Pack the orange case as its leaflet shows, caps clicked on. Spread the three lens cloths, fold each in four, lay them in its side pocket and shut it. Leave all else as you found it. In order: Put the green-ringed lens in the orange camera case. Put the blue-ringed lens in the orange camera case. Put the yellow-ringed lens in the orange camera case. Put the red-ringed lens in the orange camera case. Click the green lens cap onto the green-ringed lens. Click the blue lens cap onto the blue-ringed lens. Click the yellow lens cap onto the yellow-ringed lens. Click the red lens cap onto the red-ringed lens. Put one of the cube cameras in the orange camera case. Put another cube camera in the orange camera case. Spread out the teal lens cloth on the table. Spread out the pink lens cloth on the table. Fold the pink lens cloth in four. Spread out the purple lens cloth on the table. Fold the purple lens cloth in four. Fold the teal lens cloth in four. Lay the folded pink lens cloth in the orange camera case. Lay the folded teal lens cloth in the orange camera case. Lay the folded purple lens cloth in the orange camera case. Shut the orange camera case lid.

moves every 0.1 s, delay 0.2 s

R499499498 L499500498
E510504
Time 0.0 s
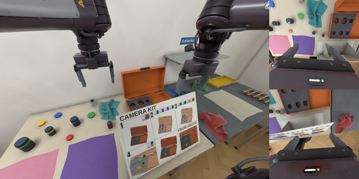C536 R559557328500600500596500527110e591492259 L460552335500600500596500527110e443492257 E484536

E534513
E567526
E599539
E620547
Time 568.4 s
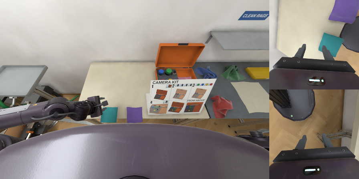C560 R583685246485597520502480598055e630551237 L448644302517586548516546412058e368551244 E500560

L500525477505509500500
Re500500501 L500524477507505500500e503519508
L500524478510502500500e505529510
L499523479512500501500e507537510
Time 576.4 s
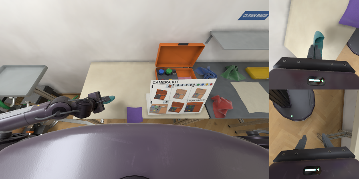C560 R582685246485597520502480598055e630551237 L449635313509582557529553420003e370562248 E500560

L498487511494492499500
L499490508495493500500e514512532
L499492505496495500500e510501526
L499494503497497500500e505496517
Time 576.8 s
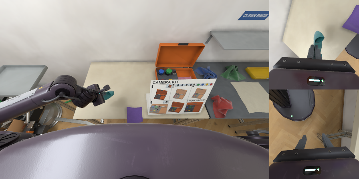C560 R582685246485597520502480598055e630551237 L448629319504586551540546420003e375570262 E500560

L499497501e504496509
L499499500499499500500e501499505
hold
hold
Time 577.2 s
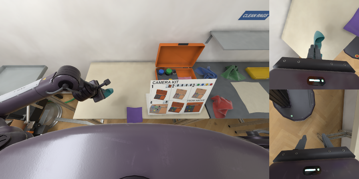C560 R582685246485597520502480598055e630551237 L448627321502588548543543420003e377569267 E500560

hold
hold
L500500498
L501500498
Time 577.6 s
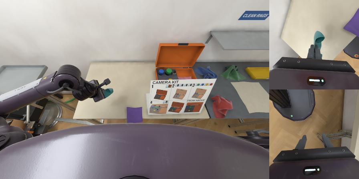C560 R582685246485597520502480598055e630551237 L448627321501588548543543420003e377569267 E500560

hold
L500499499
hold
hold
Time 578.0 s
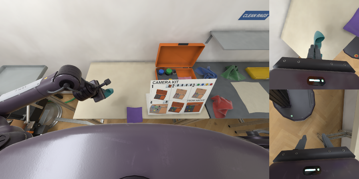C560 R582685246485597520502480598055e630551237 L448627321501588548543543420003e377569267 E500560

hold
B501500499
B505497495
B513492486
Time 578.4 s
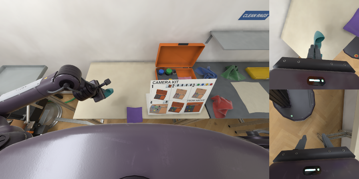C560 R582685246485597520502480598055e630551237 L448627321501588548543543420003e377569268 E500560

B523487476
B532482468
B539477461
B544473455
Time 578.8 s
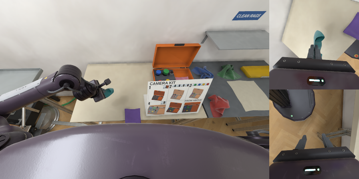C560 R583685247485597521502479598055e632551239 L449627321502588548543543421003e380569273 E500560

B548471450
B550469447
B552468445
B551468446
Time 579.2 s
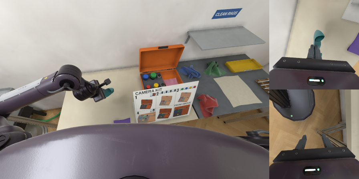C560 R583685246485597520502480598055e632551237 L448627321501588548543542420003e380569273 E500560

B550469447
B547472451
B542475456
B536478462
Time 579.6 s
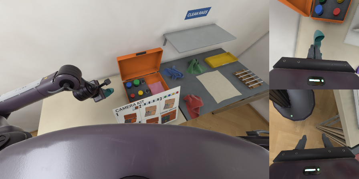C561 R582685246485597520502480598055e631551236 L448627320501588548543542420003e379569271 E500560

B529483469
B521488478
B512493487
hold
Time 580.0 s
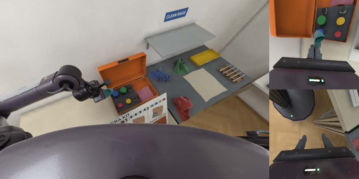C561 R582685245485597520502480598055e629551235 L448627320501588548543542420003e377569268 E500560

hold
hold
hold
hold
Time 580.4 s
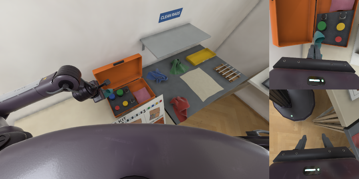C560 R582685246485597520502480598055e630551237 L448627320501588548543543421003e377569267 E500560

hold
hold
hold
hold
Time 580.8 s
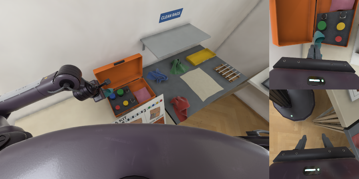C560 R582685246485597520502480598055e630551236 L448627321501588548543542420003e377569267 E500560

hold
hold
hold
L503500501
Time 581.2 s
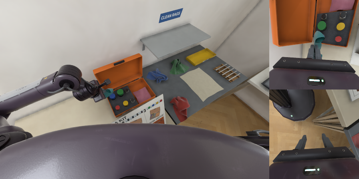C560 R583685246485597520502480598055e630551237 L448627321501588548543543421003e377569267 E500560

L506500502e503491513
L510500505e506488520
L515500509e512490526
L522501512e518490534
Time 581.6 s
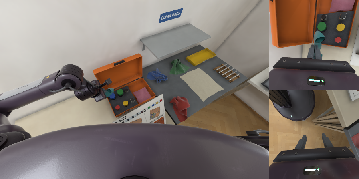C560 R583685246485597520502480598055e630551237 L450627322501588548543543421003e379566273 E500560

L527501515e524489538
L531501517e529490539
L533501518e533489537
L534501519e534486534
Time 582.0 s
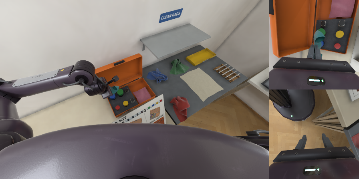C560 R582685246485597520502480598055e630552237 L461628328501588548543543420003e389562289 E500560

L534501519501500499500e536483529
L534501519e536480526
L533501519e537480522
L533502519e537482519
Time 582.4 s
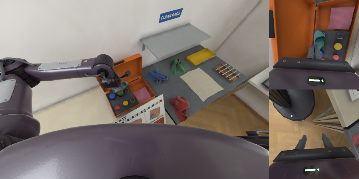C560 R582685246485597520502480598055e629551236 L476629337501588548544543421003e405554302 E500560

L531504519e536482516
L528509520e532493512
L525514520e528505508
L520518518499500499500
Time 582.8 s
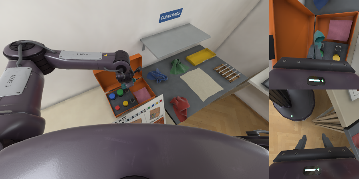C560 R582685246485597520502480598055e629551236 L491631346501587549544543421003e421548309 E500560

L517518516
L514517514e515517502
L511516512499500499500
L508516509
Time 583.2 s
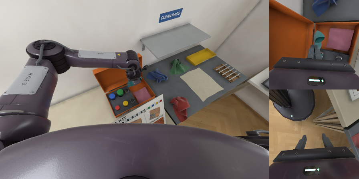C560 R582685246485597520502480598055e629552236 L500639355502588547544542421003e430554311 E500560

L505516506
L502517503
L500517501
L499516498
